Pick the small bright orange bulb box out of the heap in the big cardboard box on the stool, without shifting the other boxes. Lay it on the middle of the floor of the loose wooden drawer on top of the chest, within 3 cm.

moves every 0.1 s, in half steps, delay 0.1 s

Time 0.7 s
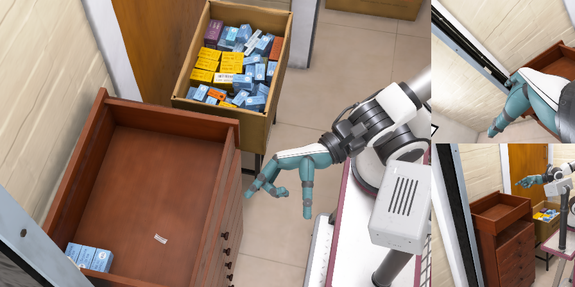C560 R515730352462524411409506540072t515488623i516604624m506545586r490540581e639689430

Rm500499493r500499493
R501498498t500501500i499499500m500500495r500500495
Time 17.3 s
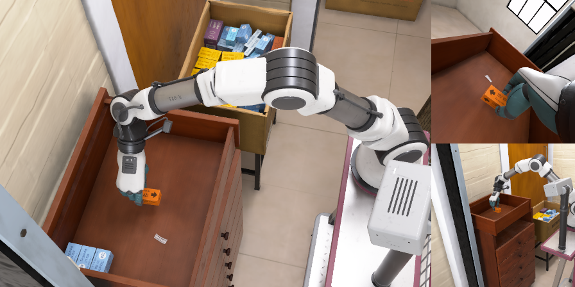C560 R436798390497600500489500401014t515526624i515568625m506544566r490541559e522706405

R499540497
R500530500
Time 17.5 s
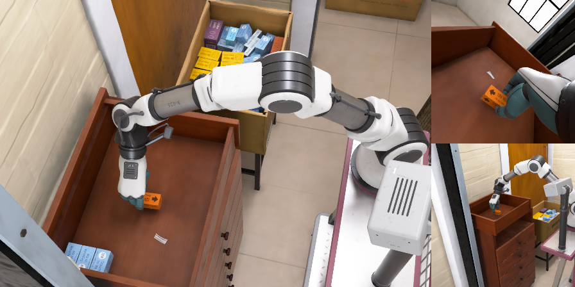C560 R436804389497600501490501401014t515526624i515568625m506544566r490541559e521708405

R501520498
R503514499
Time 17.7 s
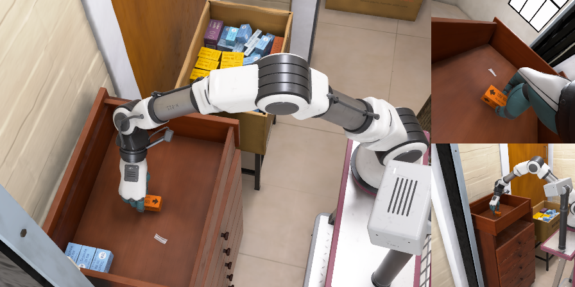C560 R435807389497600501489501401014t515526624i515568625m506544566r490541559e519709405

hold
hold
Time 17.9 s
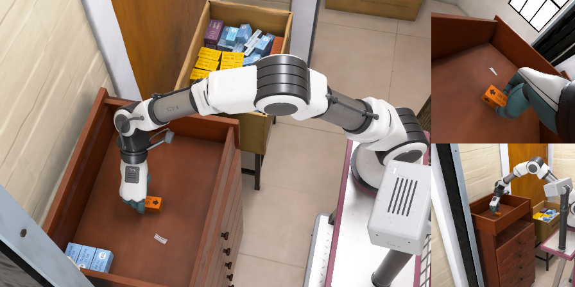C560 R435808389497600501490500401014t515527624i515568625m506544566r490541559e518710405

R503500499t502506499r500501500
hold
Rt501504500i500495499
Rt500501500i500498500r500499500
Rt500499500i500501500r500499500
Rt500497500i501503500
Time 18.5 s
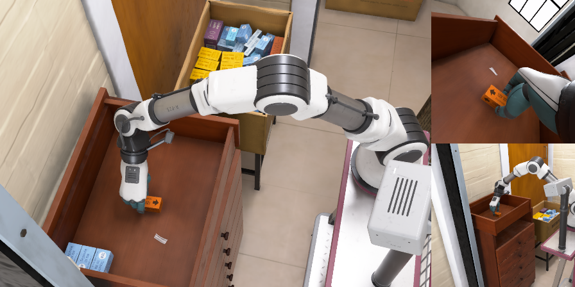C560 R435808389497600501490500401015t515526624i515569626m506544566r490542559e518710405

Rt500495500i500505500
Rt500483500i500517500m500500504r500499503
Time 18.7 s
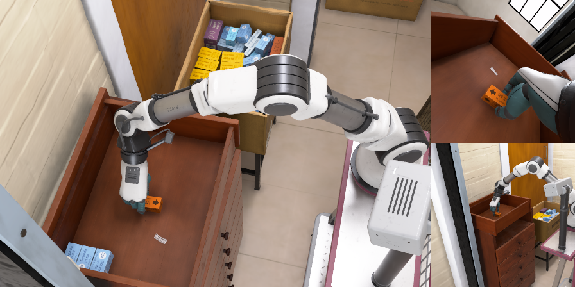C560 R435808389497600501490501401018t515524624i515570625m506544566r490541559e518710405

Rt500473500i500526500m500500506r500499505
Rt500475500i500523500m500500506r500499505
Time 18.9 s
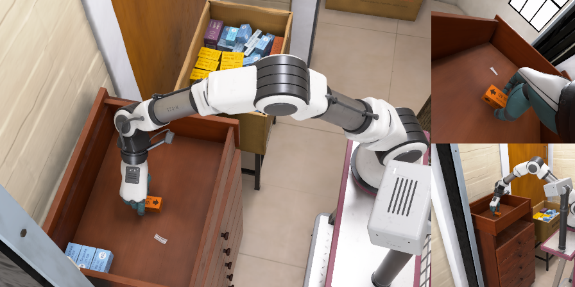C560 R435808389497600501490501401031t515516625i515580626m506543568r490540561e518710405

Rm500500504r500500504
hold
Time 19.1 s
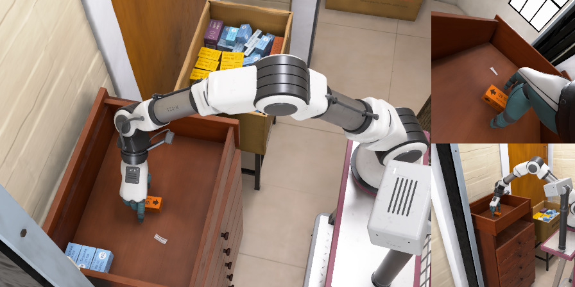C560 R435808389497600501490501401057t515498625i515597626m506543572r490540564e518710405

R501496498
R501494498m500500501
R503490499
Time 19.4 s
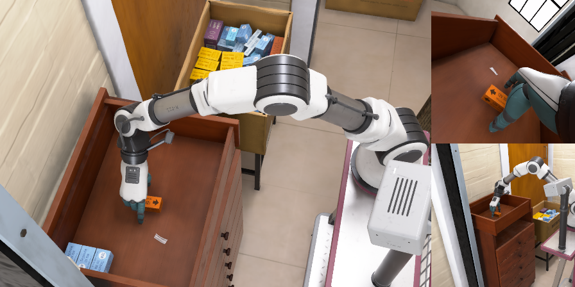C560 R435808389497600501489501401061t515495625i515599626m506543573r490540566e518710405

R503474499
R504456500501498503500
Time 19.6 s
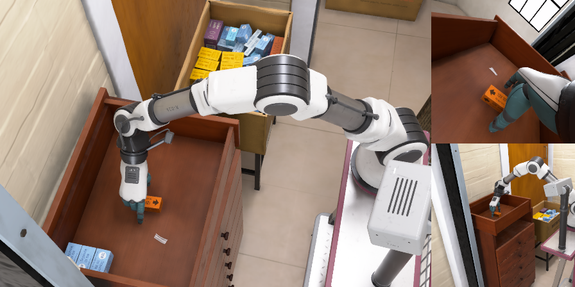C560 R435808389497600501489501401061t515495625i515599626m506543574r490540566e519710405

R507442499499498513500
R511436500496500524500
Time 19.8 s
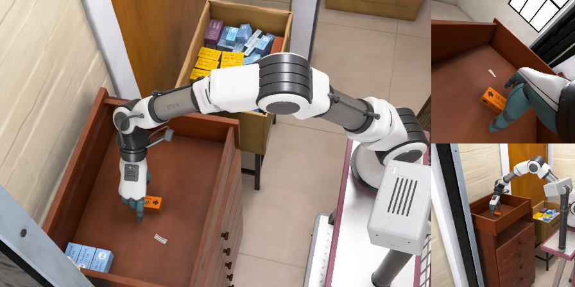C560 R435805389497600501490501401061t515495625i515599626m506543574r490540566e520708405

R516436503494500532500
R518436504492500538500
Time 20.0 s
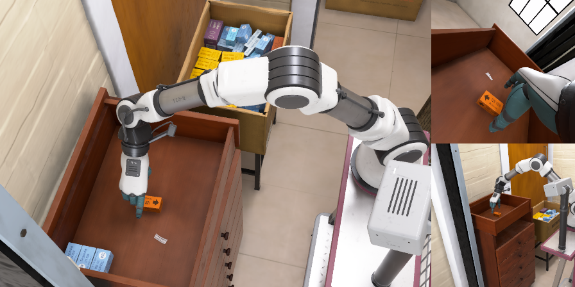C560 R436798389488599500490499400061t515495625i515599626m506543574r490540566e525703406

R521438503492500538500
R523440504494500539500
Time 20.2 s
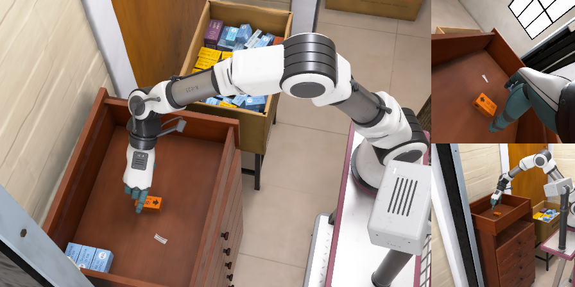C560 R437791390475597497491495401061t515495625i515599626m506543574r490540566e532697408

R527440503493498541500
R531440505493498541500
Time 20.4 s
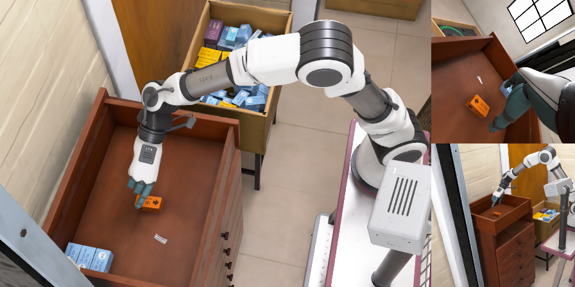C560 R439785390462592495492491401061t515495625i515599626m506543574r490540566e540693410

R535440505493498541500
R537442506494500539500
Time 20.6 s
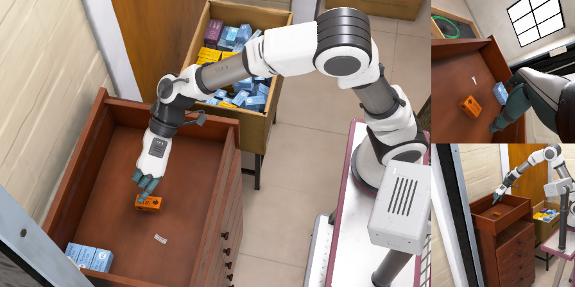C560 R441779390449586492494487401061t515495625i515599626m506543574r490540566e547688413

R541442505492500538500
R543446506492500538500
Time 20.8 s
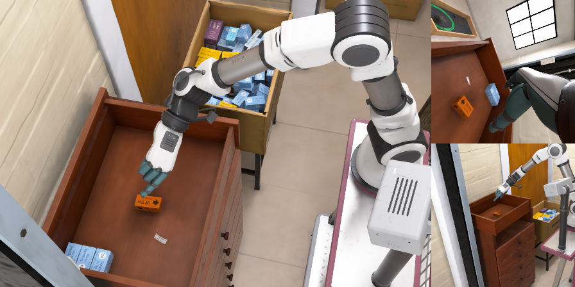C560 R444772391437577490496484401061t515495625i515599626m506543574r490540566e555685415

R545450507493498534500
R540460505497498527500
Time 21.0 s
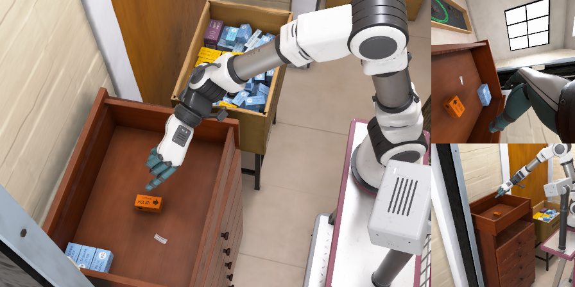C560 R447768392430570488498481402061t515495625i515599626m506543574r490540566e563682417

R523474502497500516500
R509490500
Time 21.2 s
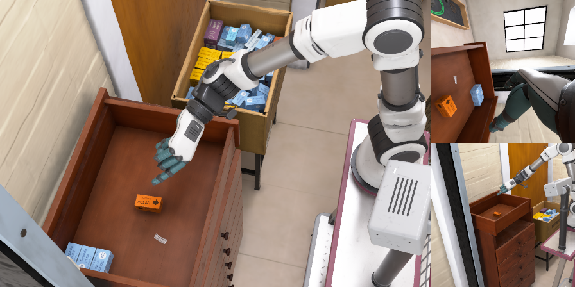C560 R452762393421560486501479402061t515495625i515599626m506543574r490540566e568681418

hold
hold
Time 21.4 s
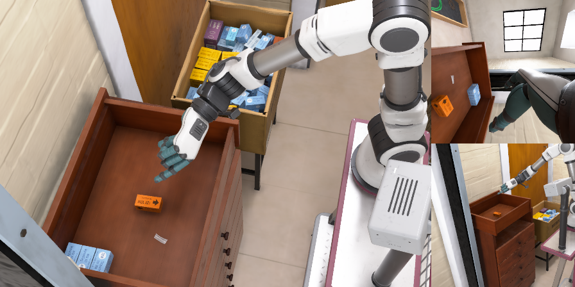C560 R453761393419557486501478402061t515495625i515599626m506543574r490540566e570680418

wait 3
R503498497
hold
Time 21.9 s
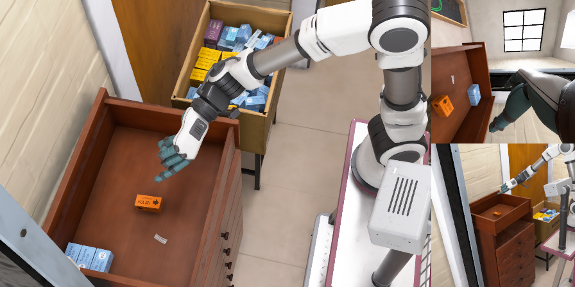C560 R453761393419558486501478402061t515495625i515599626m506543574r490540566e570680418

hold
hold
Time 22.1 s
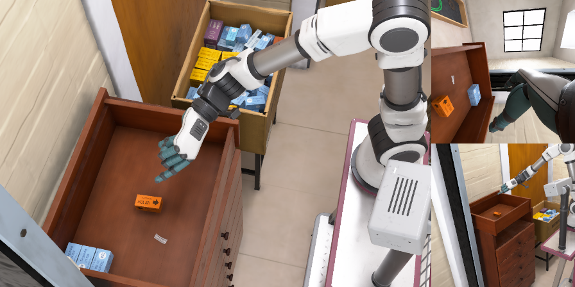C560 R453761393419558486501478402061t515495625i515599626m506543574r490540566e570680418

hold
hold
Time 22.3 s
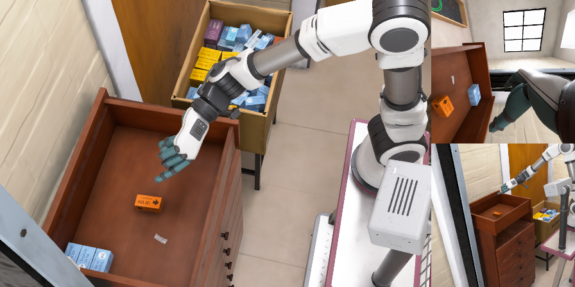C560 R453761393420558486501478402061t515495625i515599626m506543574r490540566e570680418

hold
hold
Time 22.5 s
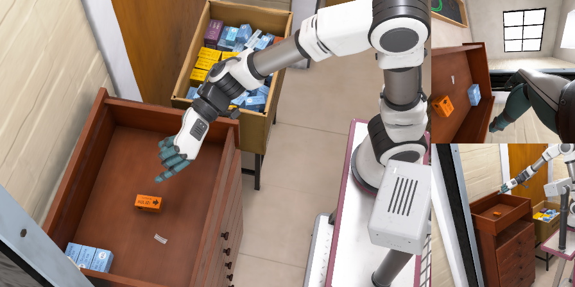C560 R453761393420558486501478402061t515495625i515599626m506543574r490540566e570680418

hold
hold
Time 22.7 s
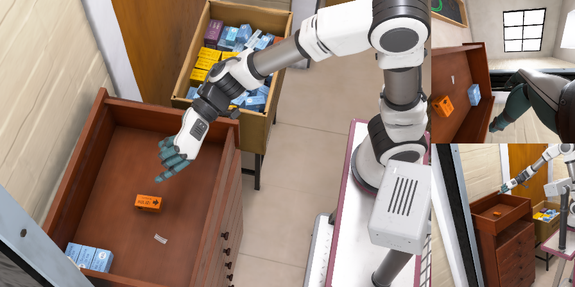C560 R453761393420558486501478402061t515495625i515599626m506543574r490540566e570680418

done
